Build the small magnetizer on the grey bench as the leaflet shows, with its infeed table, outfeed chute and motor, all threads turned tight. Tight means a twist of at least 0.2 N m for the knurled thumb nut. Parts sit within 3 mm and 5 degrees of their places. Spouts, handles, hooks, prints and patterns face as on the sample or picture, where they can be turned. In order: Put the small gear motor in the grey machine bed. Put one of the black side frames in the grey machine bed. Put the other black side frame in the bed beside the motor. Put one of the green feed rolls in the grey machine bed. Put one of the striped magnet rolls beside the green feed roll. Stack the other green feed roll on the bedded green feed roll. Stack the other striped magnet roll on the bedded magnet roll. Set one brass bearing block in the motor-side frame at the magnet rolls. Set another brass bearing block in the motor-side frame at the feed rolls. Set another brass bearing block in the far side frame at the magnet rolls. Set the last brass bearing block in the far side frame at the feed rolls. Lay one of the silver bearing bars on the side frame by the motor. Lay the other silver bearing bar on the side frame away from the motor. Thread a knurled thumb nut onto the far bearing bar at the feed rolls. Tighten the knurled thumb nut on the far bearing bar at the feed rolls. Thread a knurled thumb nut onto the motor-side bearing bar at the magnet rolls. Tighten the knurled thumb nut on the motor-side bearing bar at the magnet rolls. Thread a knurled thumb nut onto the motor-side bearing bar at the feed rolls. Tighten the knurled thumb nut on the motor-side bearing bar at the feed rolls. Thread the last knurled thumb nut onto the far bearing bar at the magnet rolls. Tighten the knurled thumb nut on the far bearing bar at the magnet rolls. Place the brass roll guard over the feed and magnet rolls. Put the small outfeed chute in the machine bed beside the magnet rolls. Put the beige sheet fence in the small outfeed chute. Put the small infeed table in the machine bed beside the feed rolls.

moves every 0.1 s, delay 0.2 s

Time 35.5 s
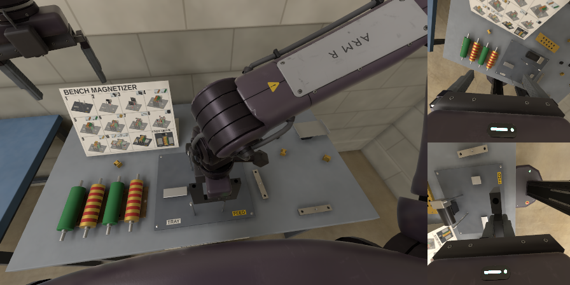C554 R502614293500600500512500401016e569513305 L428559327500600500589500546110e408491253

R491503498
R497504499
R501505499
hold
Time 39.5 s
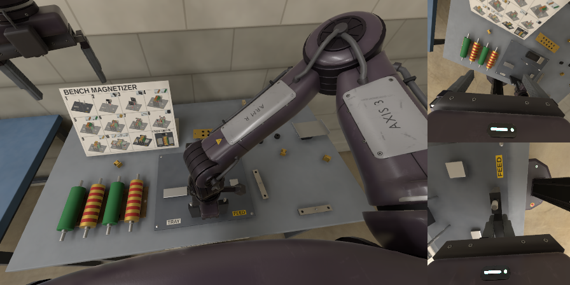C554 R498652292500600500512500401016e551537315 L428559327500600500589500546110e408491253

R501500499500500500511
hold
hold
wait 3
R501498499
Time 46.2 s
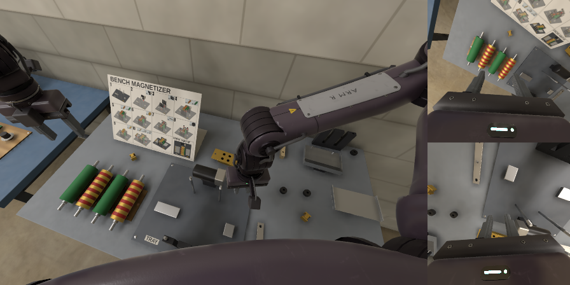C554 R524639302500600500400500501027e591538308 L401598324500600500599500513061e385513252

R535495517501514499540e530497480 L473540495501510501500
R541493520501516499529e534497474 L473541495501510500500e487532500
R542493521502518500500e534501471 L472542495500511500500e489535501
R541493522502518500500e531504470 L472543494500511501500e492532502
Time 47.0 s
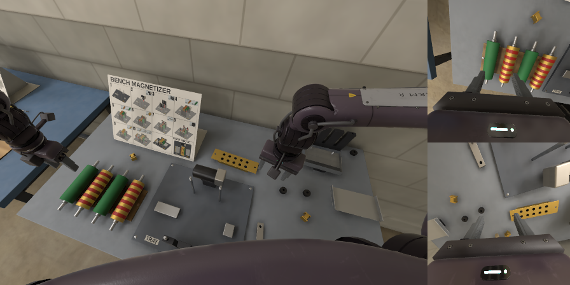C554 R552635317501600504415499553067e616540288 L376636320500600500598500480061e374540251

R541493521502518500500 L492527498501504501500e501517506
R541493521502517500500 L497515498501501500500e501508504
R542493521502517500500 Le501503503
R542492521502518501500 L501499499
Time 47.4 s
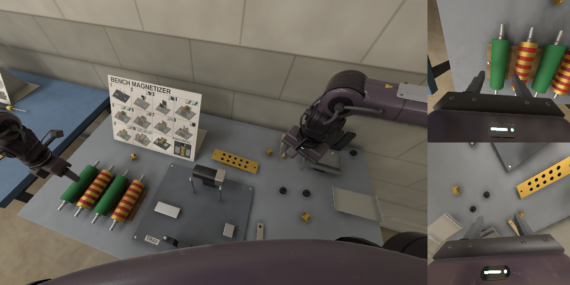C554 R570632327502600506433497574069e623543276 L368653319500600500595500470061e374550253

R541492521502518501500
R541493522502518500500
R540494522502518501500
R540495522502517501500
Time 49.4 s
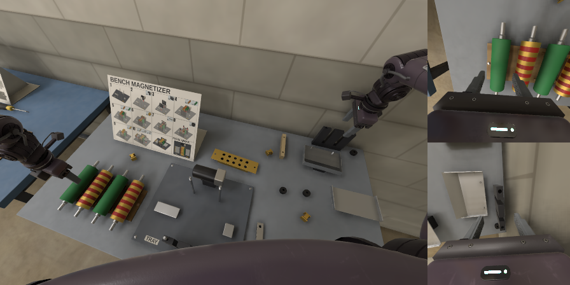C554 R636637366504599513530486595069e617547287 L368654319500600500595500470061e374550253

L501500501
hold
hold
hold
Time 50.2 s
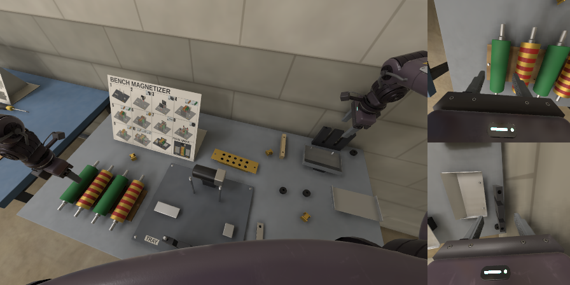C554 R636638366504599513530486594069e617547287 L368655320500600500595500469061e374550254

R500522499
R500522499
R499520498
R499516498
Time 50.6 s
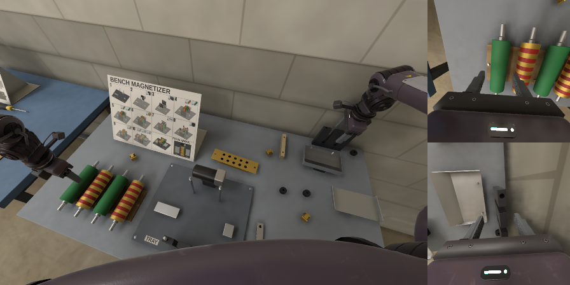C554 R635649367504599513530487594069e615552290 L368655320500600500595500470061e374550253

R500508499
hold
hold
R499498498501500500460
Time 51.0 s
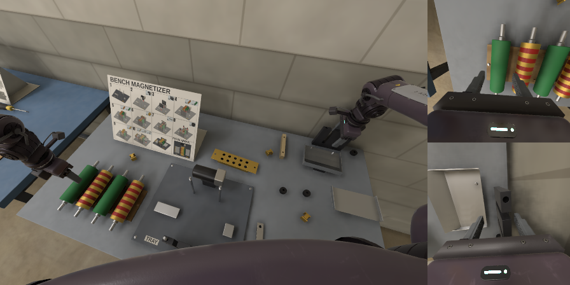C554 R635656367504599513530487594069e613555291 L368655320500600500595500470061e374550253

R499499499500500500460
R500499499500500500460
hold
R500499498500500500460
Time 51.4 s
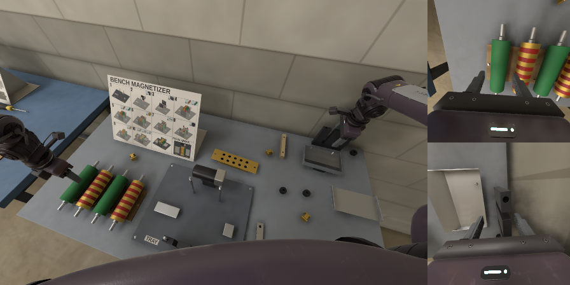C554 R635655367504599513531486594069e614555291 L368655320500600500595500470061e374550254

R500499499500500500460
R500499498500500500469
hold
hold
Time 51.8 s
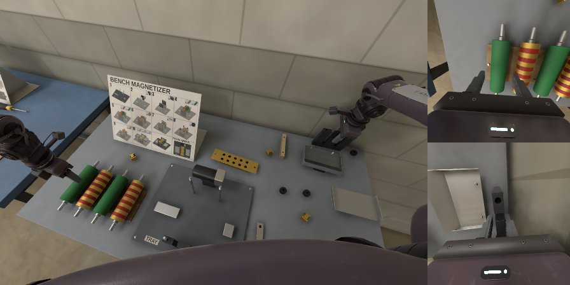C554 R635655367504599513530486594019e613555291 L368655320500600500595500470061e374550253

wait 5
R500498498
hold
hold
R500489498
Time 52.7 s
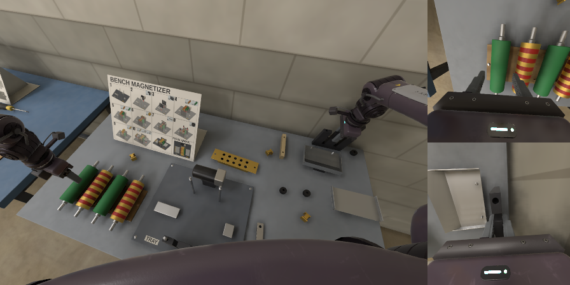C554 R635655367504599513530487594016e614555291 L368655320500600500595500470061e374550253

R498481498
R491476495 L500499498
R482474490
R471471485
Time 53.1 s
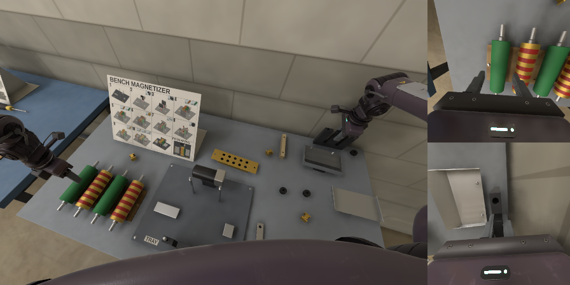C554 R635652366504599513530487594016e614553289 L368655319500600500595500470061e374550253

R461469480
R457469478500501501500
R456470478
R456472478
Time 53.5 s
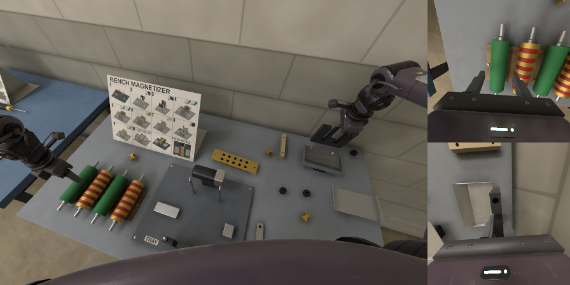C554 R626642362505599513530486594016e621549280 L368654319500600500595500470061e373550253

R454473478
R453475479
R452477479499500500500e497492505
R450480479498500501500e494487510
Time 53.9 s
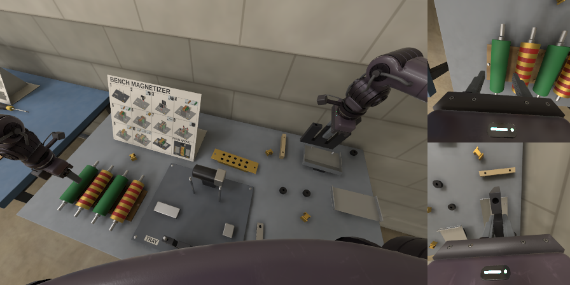C554 R604629351504599513531486594016e625547274 L368655320500600500595500470061e374550253

R449482479e491481513
R449484479498500501500e487477517
R449486480498500501500e483476521
R449488480498500501500e478472523
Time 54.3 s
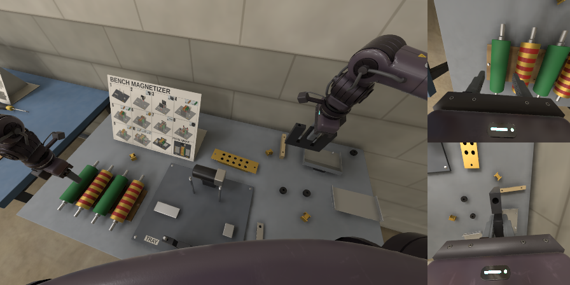C554 R583621343504599512531488594016e623542276 L368655320500600500595500470061e374550253

R448488480498500501500e475473524
R448487480497500501500e472473524
R448487481e469475524
R449488481498500501500e467478523
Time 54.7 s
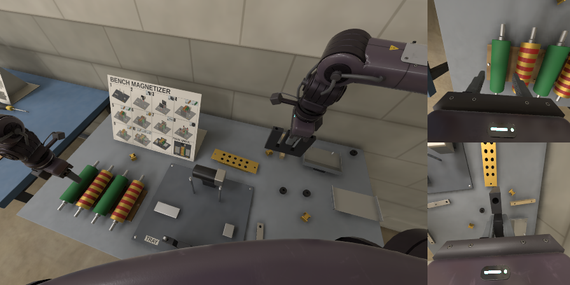C554 R561616335503600509532491594016e615531284 L368655320500600500595500470061e374550253

R449487480498500501500e463476521
R449486480498500501500e461477519
R450486480498499501500e461482518
R450487480498499501500e460488517
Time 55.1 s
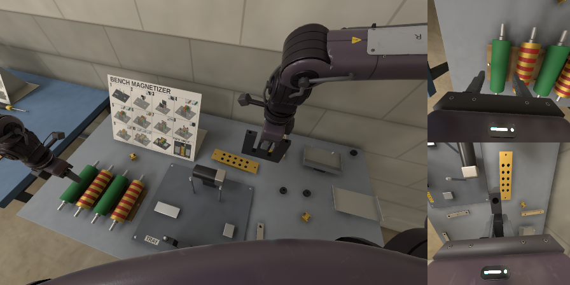C554 R538611327502600506532494595016e602521293 L368655320500600500595500470061e374550253

R449488480498500501500e459490516
R449491480498500502500e457493514
R450495480e455496513
R452504481499500501500e453502514
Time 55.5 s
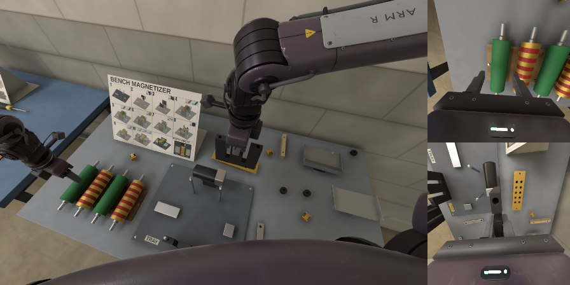C554 R516606318501600503531497595016e584514301 L369655320500600500595500470061e374550253

R456511482e454507513
R469517487e465510510
R484517493e477510506
R496510497e490507504
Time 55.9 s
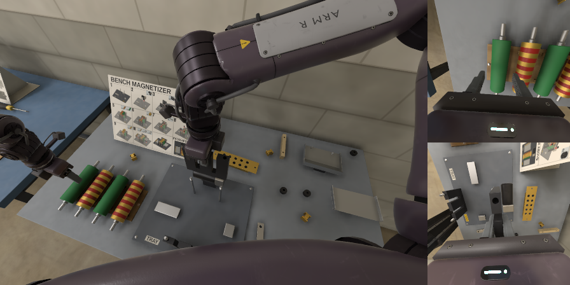C554 R496607311500600501531499595016e565515307 L369655320500600500595500470061e375550254

Re497502501
R502498499
hold
hold
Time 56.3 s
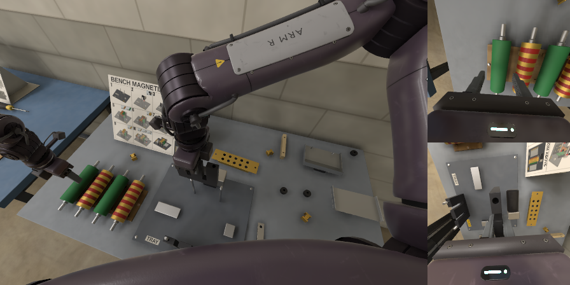C554 R490614309500600501531499595016e560517308 L369655320500600500595500470061e375550253

R501498499499500500500
R506499498
R513500496
R516501495
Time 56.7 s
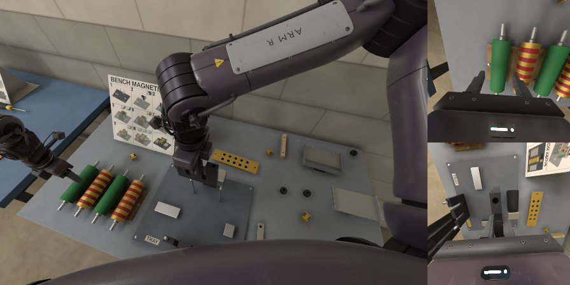C554 R489614309500600500531500595016e560517309 L369655320500600500595500470061e375550253

R514502496500499500500
R509504497
R504506498
R501504499
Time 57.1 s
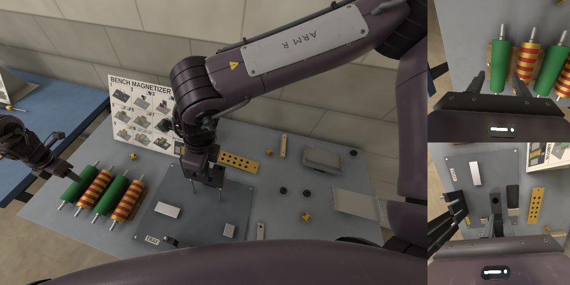C554 R494615308500600500531500595016e564518309 L369655320500600500595500469061e375550253

hold
hold
hold
hold
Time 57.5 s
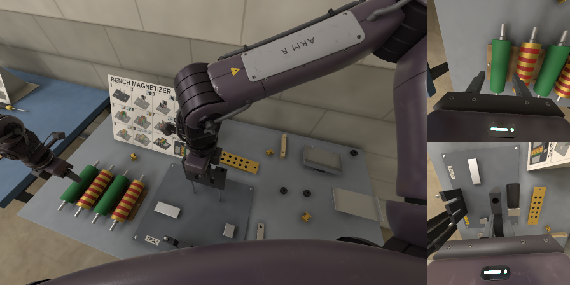C554 R495617307500600500531500595016e565519309 L369655320500600500595500470061e375550253

hold
R502498500
hold
hold
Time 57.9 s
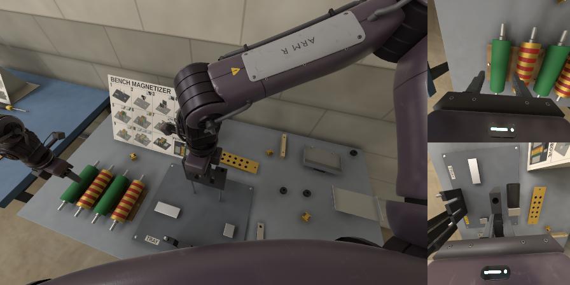C554 R495617307500600500530500595016e564519309 L369655320500600500595500470061e375550253

hold
R501503498
R502508499
R503506500
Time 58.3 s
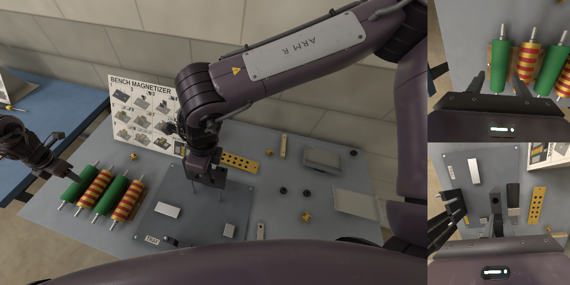C554 R495617308500600500531500595016e565519309 L369655320500600500595500470061e375550253

R503502500
R501500499
R499500497e492497499
R500500496
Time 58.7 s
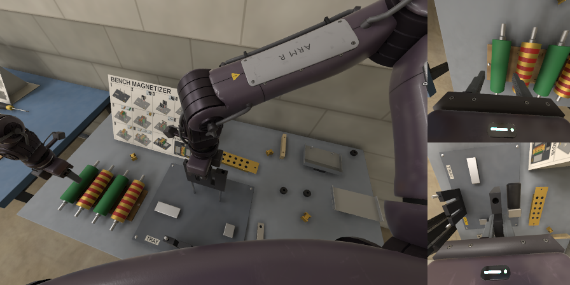C554 R496621308500600499531501595016e565521310 L369655320500600500595500470061e375550253

R503499497
R502498500
R500498503
R500498501
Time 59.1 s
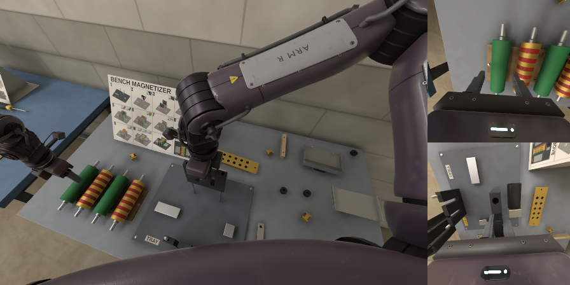C554 R496621307500600500530500595016e564520310 L369655320500600500595500470061e375550253

R502498499
R502498498
hold
hold
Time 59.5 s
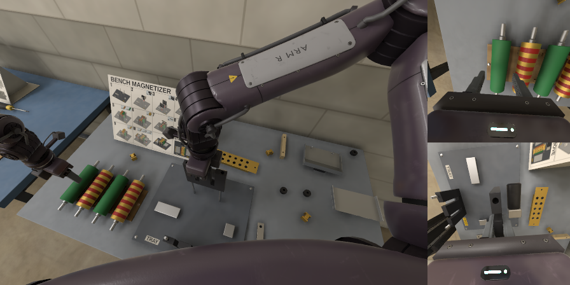C554 R495621308500600499531501595016e564521310 L369655320500600500595500470061e375550253

R501508499
R501518499
R502526499
R501530499
R502533499e490519507
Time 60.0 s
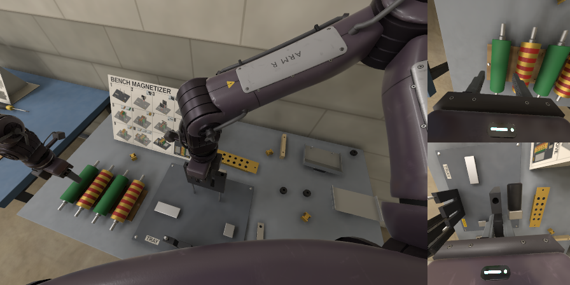C554 R495626308500600500530500595016e562523311 L369655320500600500595500470061e375550254

R502533499e489520506
R502533499e488519505
R502531499
R501523499
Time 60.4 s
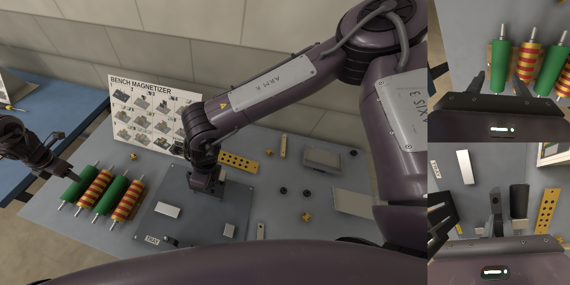C554 R495641307500600499531501595016e559532315 L369655320500600500595500470061e375550253

R501514499
R502506499
hold
hold
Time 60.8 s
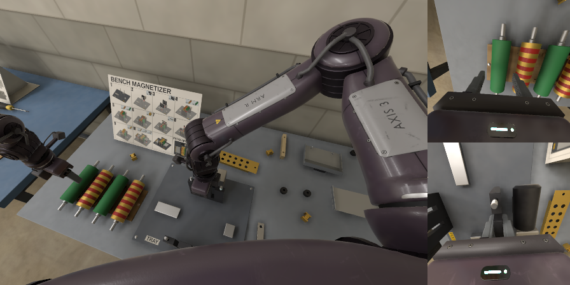C554 R495652307500600500531500595016e556539316 L369655320500600500595500470061e375550253

hold
R501501499500500500511
hold
hold
hold
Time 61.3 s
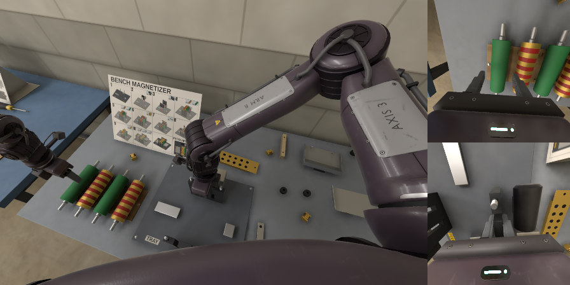C554 R495653308500600500530500595016e555539316 L369655320500600500595500470061e375550254

hold
R501499499
R501497498 L501498499500504500500
R501488499 L501498499500523500500
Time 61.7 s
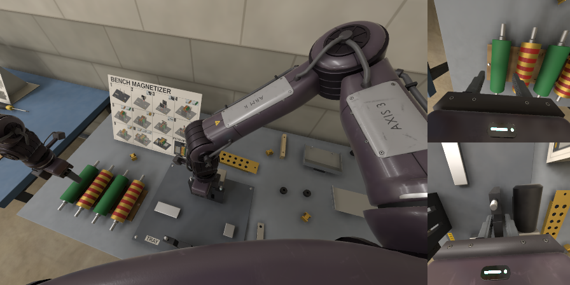C554 R496653307500600500530500595027e555540316 L369655320500600500595500469061e375550253

R502478499500500500510 L501499499500544500500e501503504
R502467499 L502499499500553500500
R503461501500501500500e510476494 L501499498500554501500
R512463507500505500500e519477493 L501498499500555501500e501501503
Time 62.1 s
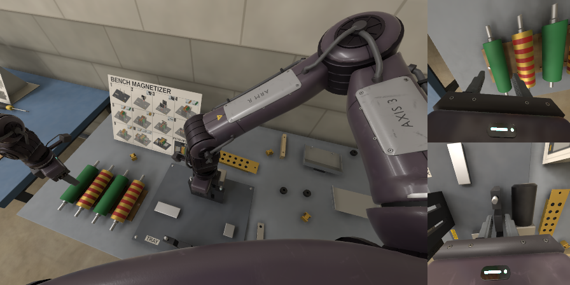C554 R496646307500600500530500595027e557537316 L369655320500600500572500431061e375550254

R523470515500509500500e527482492 L501498499500554500500
R534482523500512500500 L502499498500554500500
R542493529500514500500 L502498500500555500500
R545502530500514500500 L501499500500555500500e500505503
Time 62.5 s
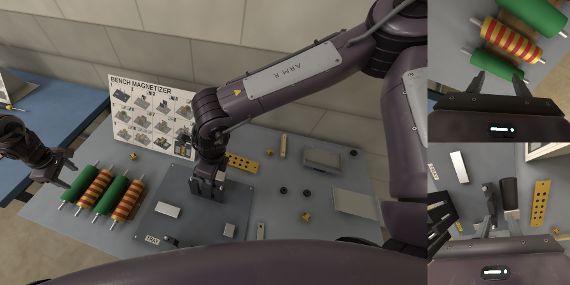C554 R502632313500600500539500592037e566527313 L369655320500600500498500400061e375550254

R544507530500514500500 L501499499500555500500
R542511530500514500500e526508493 L500500497500554500500
R543513529500515500500e522509493 L501498499501551500500e501501501
R543514529500515500500e522512493 L507496497500535500500
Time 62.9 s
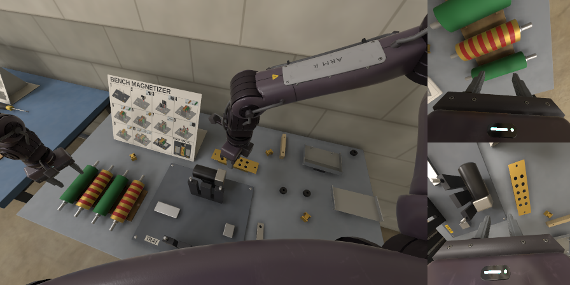C554 R521633326500600500558501581037e583528308 L369655320500600500425500434061e374551254

R542516529500514500500e521520495 L515492494500518500500
R543518529501514499500e518521496 L525487492500514500500
R543519528501515499500e514522497 L532485489500515500500
R541520528500515500500e511524498 L536485488500517500500
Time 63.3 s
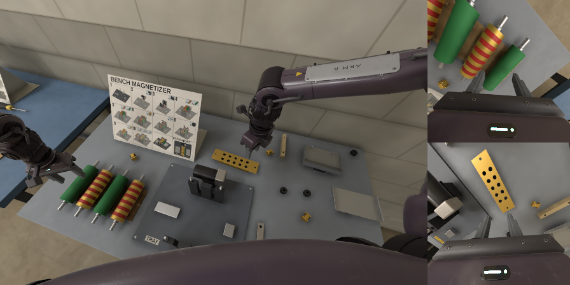C554 R540640339500600499575501566037e594533305 L373653318500600500403500475061e374550252

R539522527500515500500e506521500 L537487487500518500500
R537526526501514500500e499517503 L537492488500518500500
R534528524501512500500 L536497488500518500500
R524527516501509500500 L533506488500517500500
